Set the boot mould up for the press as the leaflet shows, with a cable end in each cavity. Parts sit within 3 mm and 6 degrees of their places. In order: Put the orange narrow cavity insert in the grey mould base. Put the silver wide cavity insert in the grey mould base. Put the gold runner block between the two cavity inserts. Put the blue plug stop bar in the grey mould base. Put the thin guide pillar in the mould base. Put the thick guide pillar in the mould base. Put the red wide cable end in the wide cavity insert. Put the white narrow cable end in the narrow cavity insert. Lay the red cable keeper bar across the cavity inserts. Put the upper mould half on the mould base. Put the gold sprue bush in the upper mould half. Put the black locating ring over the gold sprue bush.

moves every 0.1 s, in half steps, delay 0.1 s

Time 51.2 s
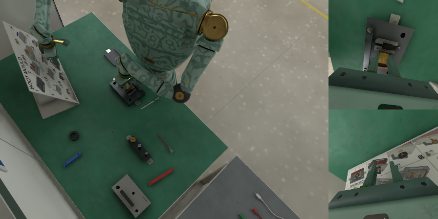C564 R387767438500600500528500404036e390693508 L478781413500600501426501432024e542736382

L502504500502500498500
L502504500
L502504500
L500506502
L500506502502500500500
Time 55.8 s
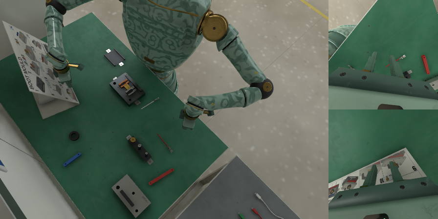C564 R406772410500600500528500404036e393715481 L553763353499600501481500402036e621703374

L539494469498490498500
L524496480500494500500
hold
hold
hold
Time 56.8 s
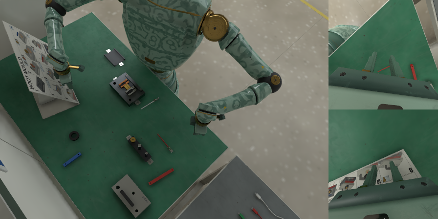C564 R409772406500600500531500405036e394715479 L565761347500600500489500401036e628698378

B513531553
B514532554
B512528546
B508519532
B504509516
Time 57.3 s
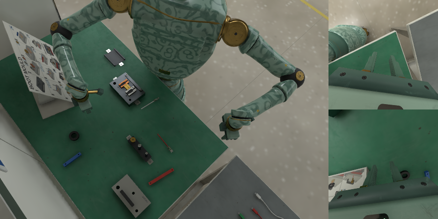C564 R434772373500600500547500412036e406715443 L598762343500600500507500400036e654698386

B505508515
B511514528
R505500497 B517522543
B520527552
B520527552
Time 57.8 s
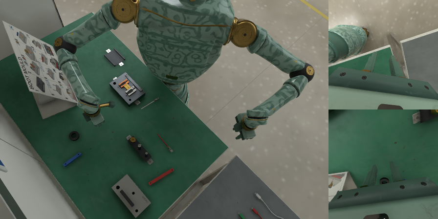C564 R451773354500600500557500418036e414715422 L617762343500600500519500402036e667698391

L499496504 B517522543
B511513528
hold
hold
hold
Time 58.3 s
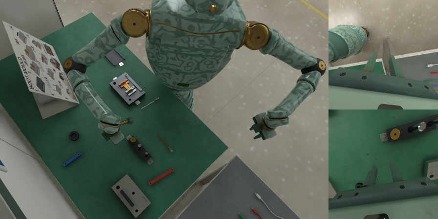C564 R468772337500600500566500425036e427715397 L635762345500600500529500404036e682698400

hold
hold
hold
hold
R477498492
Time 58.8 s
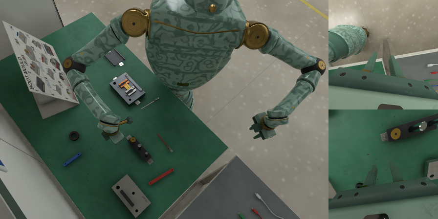C564 R468772337500600500566500425036e427715397 L635762345500600500529500404036e682698400

R453498481
R428500472
R411500466
R396498459
R386498456
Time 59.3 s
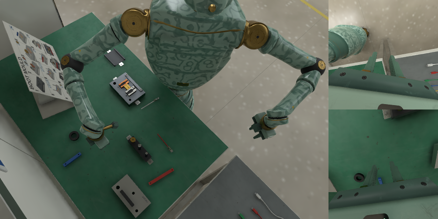C564 R451772330500600500566500425036e425713398 L635762345500600500529500404036e682698400

R386500456
R392502459498500502500
R407506464
R424512471
R447518480
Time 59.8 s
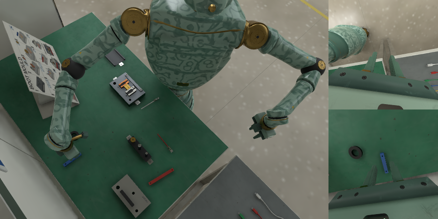C564 R423774319501600501566500425036e427712392 L635762345500600500529500404036e682698400

R468522488
R485516495
hold
hold
hold
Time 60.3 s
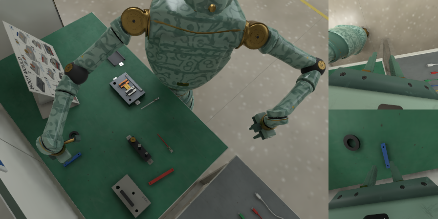C564 R416777317500600500566500425036e431712387 L635762345500600500529500404036e682698400

hold
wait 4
R502498498
hold
hold
hold
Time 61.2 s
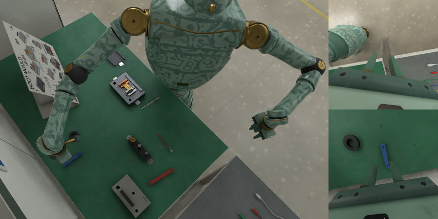C564 R417777316500600500566500425036e431712387 L635762345500600500529500404036e682698400

R509518498
R515540495
R515550495
R511550498498498498500
R504542501
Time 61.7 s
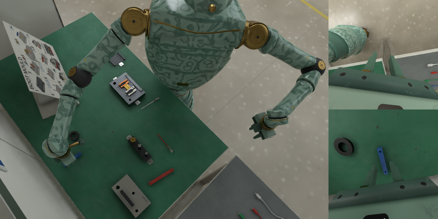C564 R419786315500600500566500425036e434715385 L635762345500600500529500404036e682698400

R500530500
R500514500500500502500
hold
hold
hold
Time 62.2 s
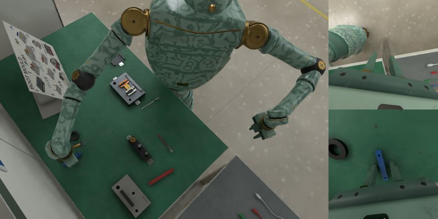C564 R420791315500600500566500425036e437717383 L635762345500600500529500404036e682698400

R500500502500500500464
hold
hold
hold
R500496500 L498498498
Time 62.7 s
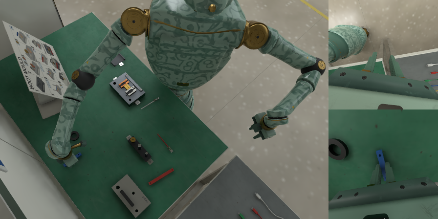C564 R420792316500600500566500425013e437717383 L635762345500600500529500404036e682698400

R500488500 L491496484
R502478500500498500500 L481492470
R518468503500490500500 L478492465
R537458507500480498500 L481492470
R560458514500462498500 L491494484
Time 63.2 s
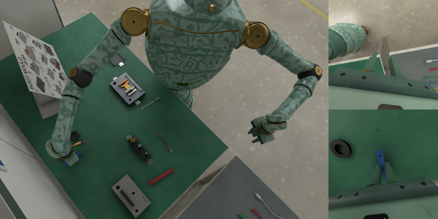C564 R422786316500600499570500429013e435716386 L631761339500600501529501404036e679701394

R582464520500446498500
R593470522502438500500
R595476523502438500500
R597480523502438498500
R597482523502436498500
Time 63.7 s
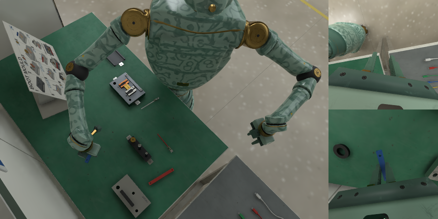C564 R445777321499600499596500473013e430716392 L630760337500600500529500404036e677702392

R599480523500436498500
R600480521500438498500
R598480521502438498500
R598482521502438498500
R597482523500438498500
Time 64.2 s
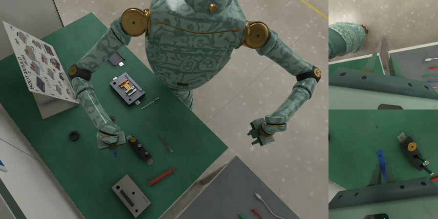C564 R472772328500600500595500532013e433718390 L630760337500600500529500404036e677702392

R597480523500438498500
R597480523500438500500
R598480521500438500500e546514464
R596480521500438500500e550514463
R595480523500438500500e552508461
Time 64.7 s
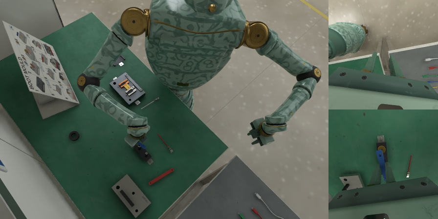C564 R498767334500600500561500580013e442721382 L630760337500600500529500404036e677702392

R595480523500440498500e557506460
R595480523502440498500e563504461
R595488523500440500500e568506464
R594496520500440500500e573512471
R582512518500446498500
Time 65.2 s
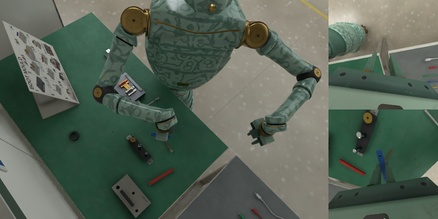C564 R525763340499600500506500600013e459723371 L630760337500600500529500404036e677702392

R564528515500454498500
R539536512498464498500
R515532507498476498500
R504520503500488500500
R500506500500496500500
